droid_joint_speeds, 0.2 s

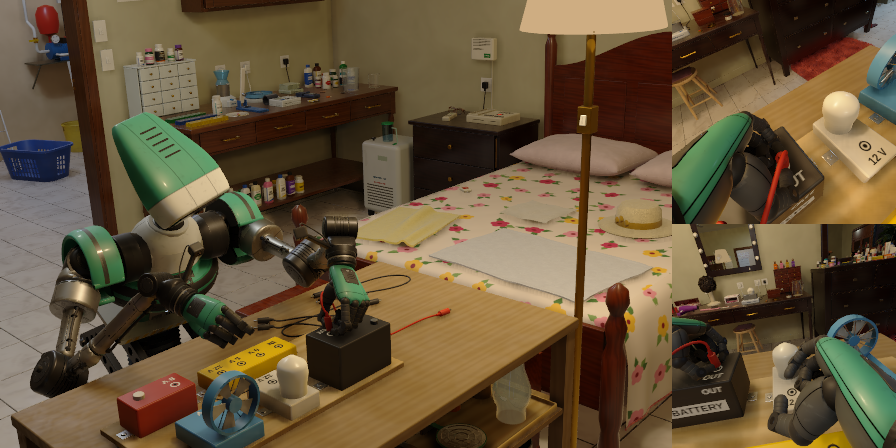R joints 69 36 -23 115 -142 68 -109, 679 -116 125, 42 66 -63, 91 -32 27, 12, tips 17 28 106, 18 66 108, 6 43 74, -10 40 66, -21 39 60. L joints 103 3 -28 53 44 -85 27, 762 11 109, -9 -40 -91, -99 16 3, 7, tips 17 -31 107, 18 -63 108, 6 -43 74, -10 -40 66, -22 -39 58. Torso joints 59. Camera 1944 -902 815, -74 59 -31, 64 77 -5

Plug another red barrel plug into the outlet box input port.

[0.00, 0.00, 0.00, 0.00, 0.00, 0.00, 0.00, 0.88, 0.000, 0.000, 0.000, 0.000, 0.000, 0.000, 0.000, 0.000, 0.000, 0.000, 0.000, 0.000, 0.000, 0.000, 0.000, 0.10, -0.02, 0.02, -0.10, 0.01, -0.02, -0.03, 0.93, 0.000, 0.000, 0.000, 0.000, 0.000, 0.000, 0.000, 0.000, 0.000, 0.000, 0.000, 0.000, 0.004, 0.000, 0.007, 0.000]
